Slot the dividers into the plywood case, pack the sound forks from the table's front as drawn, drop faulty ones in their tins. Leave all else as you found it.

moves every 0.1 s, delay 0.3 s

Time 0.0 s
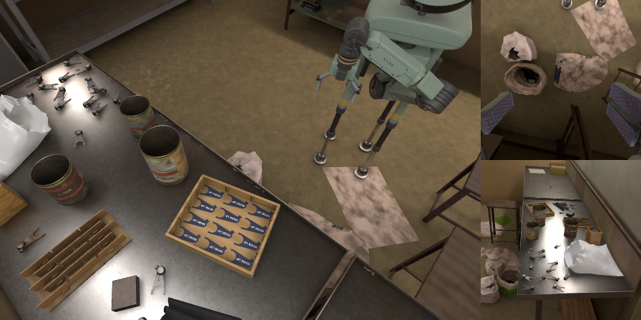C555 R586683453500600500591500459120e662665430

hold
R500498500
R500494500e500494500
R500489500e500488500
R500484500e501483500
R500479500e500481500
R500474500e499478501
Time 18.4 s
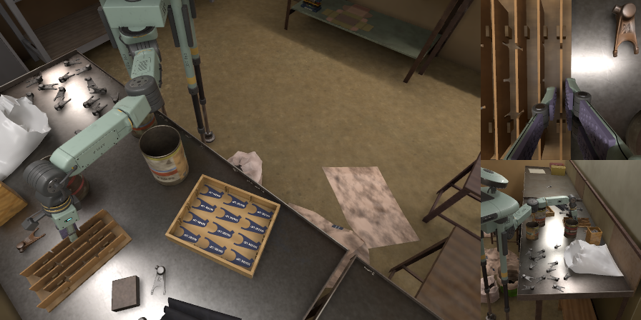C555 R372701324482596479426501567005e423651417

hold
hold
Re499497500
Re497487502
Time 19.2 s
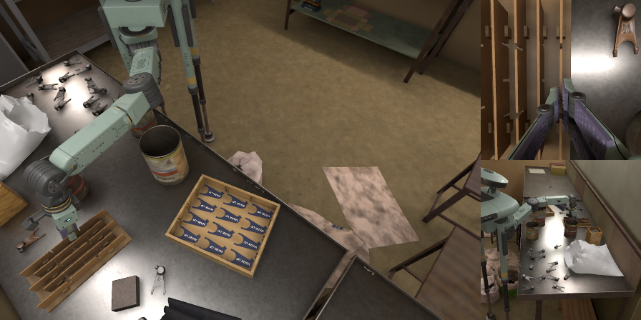C555 R372701324482596479426501567002e423648418

Re489484503
Re488484503
Re487485503
Re486486503
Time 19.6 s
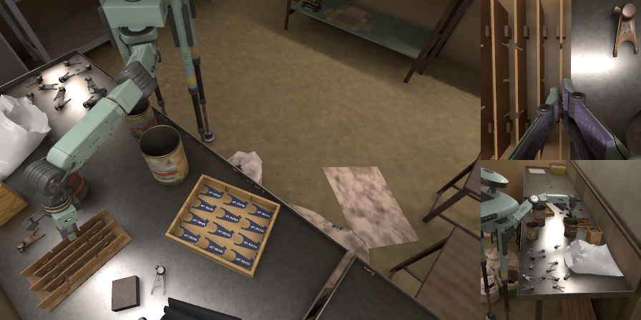C555 R372701324482596479426501567002e419640420

Re486488503
hold
hold
hold
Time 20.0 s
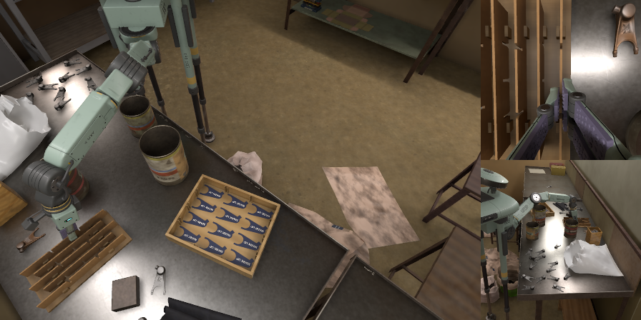C555 R372701324482596479426500567002e414633421

R500493500
R500485500
R500477500e504500500
R501473500500499500500e507502500
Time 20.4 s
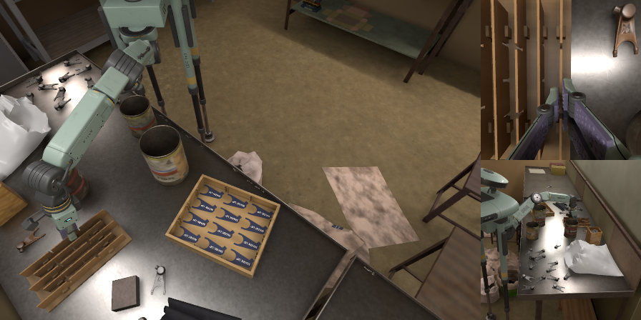C555 R372701324482596479426501567002e412632422

R510475501500493500500e511499502
R519480503501487501500e516495506
R534486505500481501500e529493509
R546494507500478500500e537495512
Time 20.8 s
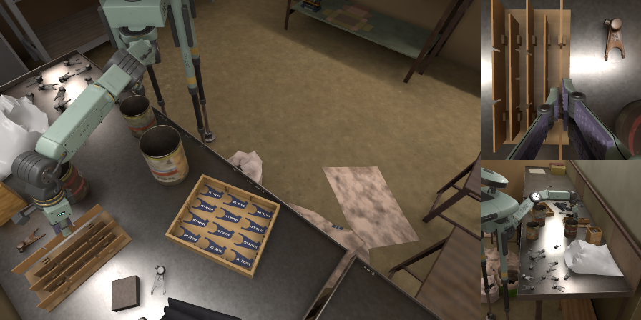C555 R373690324482596479425501566002e413631422

R551498507500477500500e539499513
R554499507500476500500e538502513
R552499507500477500500e534506512
R554500508500476500500e533509512
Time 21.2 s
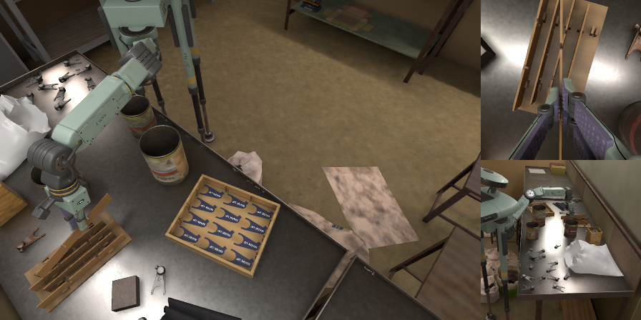C555 R389686326489596475409500541002e425629426

R553500508500475500500e531512512
R553499509500475500500e529514511
R552499511500476500500e528516511
R553500512500476500500e527516512
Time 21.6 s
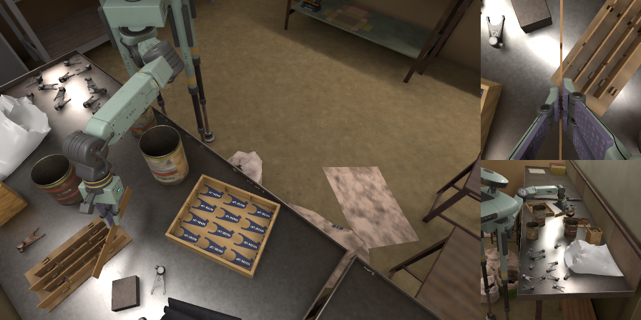C555 R412685329498596472400500507002e441631431

R552500513500476499500e521508513
R551499514500476499500
R551499516500476499500
R551499516500477499500
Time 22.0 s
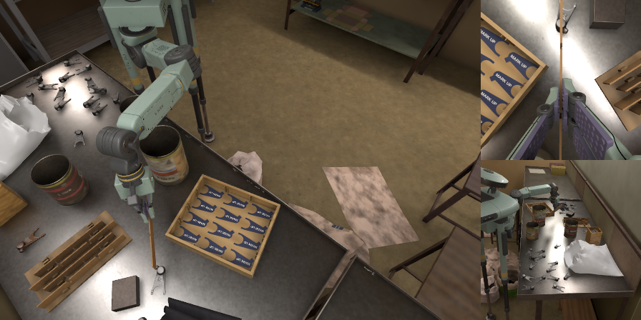C555 R435685334508596472405499470002e453637436

R552499517500476499500e513501513
R550499517499476500500e514507510
R548502516500477500500e510506507
R548505516500477499500e508504506
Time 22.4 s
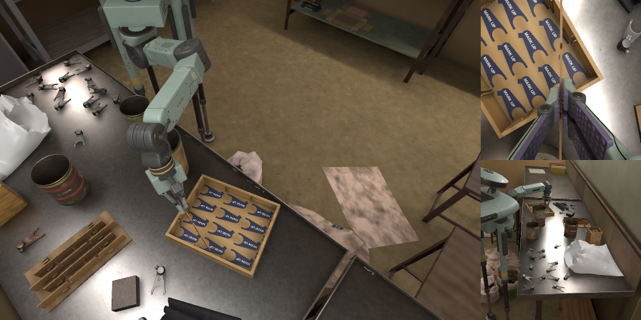C555 R458684341519596477421500438002e460636443

R540508513500480499500
R531511509500484499500
R518509505500490499500
R509506503500495499500
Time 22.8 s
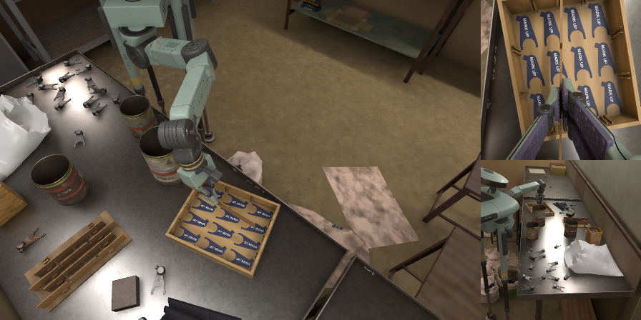C555 R478686347526595484447500415002e465639447

hold
hold
hold
R501501499
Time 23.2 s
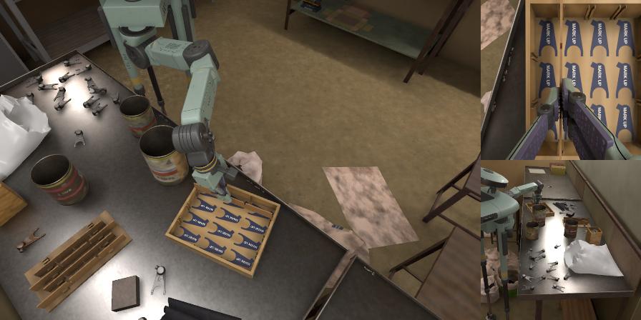C555 R486689349528595488459500409002e466640447

R502502499
R501505499
R500507500
R498506501
R497505501
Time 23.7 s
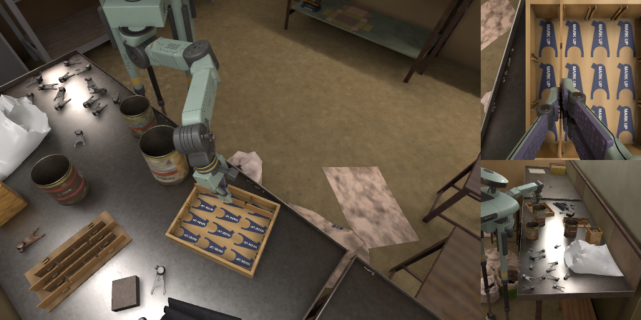C555 R486689349528595488459500409002e466641447

R497506501
R499508500500499501500
R501510500500499502500
R501511499501500503500
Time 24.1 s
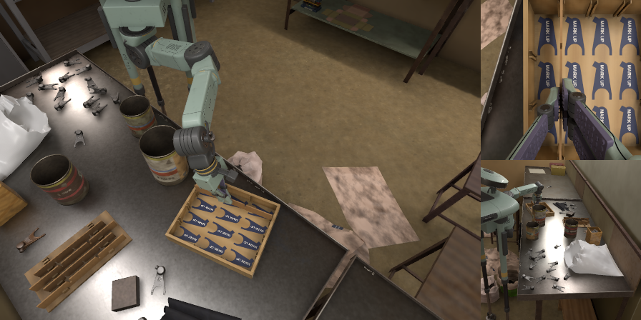C555 R485692349528595487459500409002e467642447

R502512499
R501512500
R500512500500500500500
R500511500
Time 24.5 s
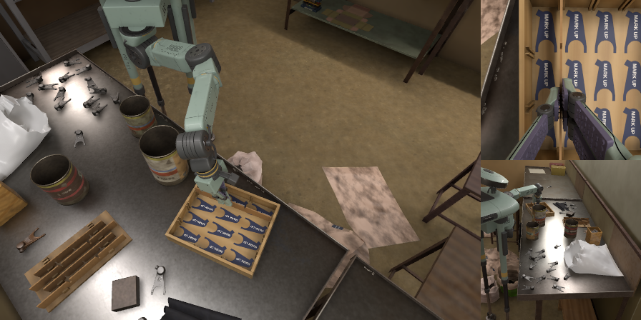C555 R485697349525596489459500409002e467645446

R500508500
R500505500
hold
hold
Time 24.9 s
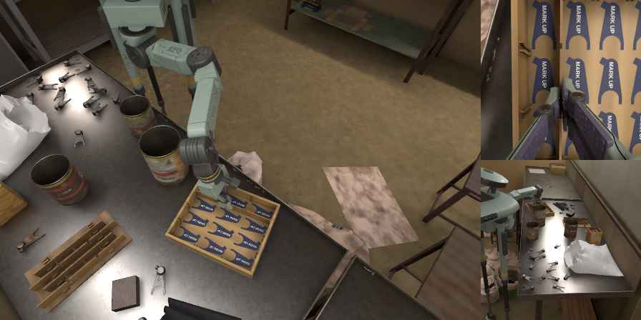C555 R486701349525596489459500409002e468646446

R500503500501500500510
R500501500501500500509
hold
R500498500
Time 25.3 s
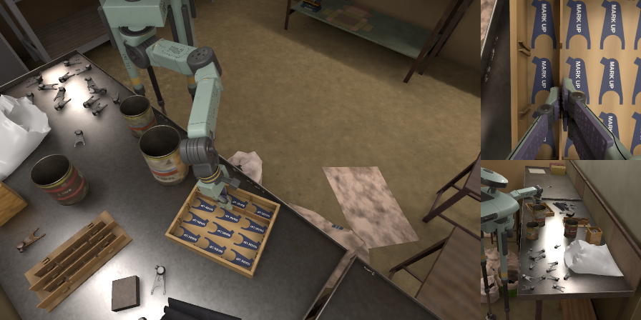C555 R486701349525596488459500409002e468647447

hold
R500499500
R500494500
R500488500
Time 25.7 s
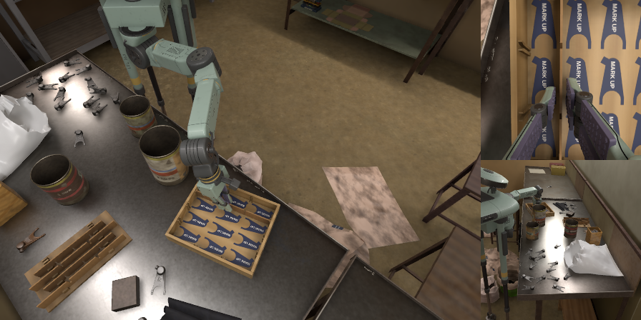C555 R486702349525596489459500409015e468647446

R500482500
R499479500500501500500
R492477497501507501500
R481479493502514502500
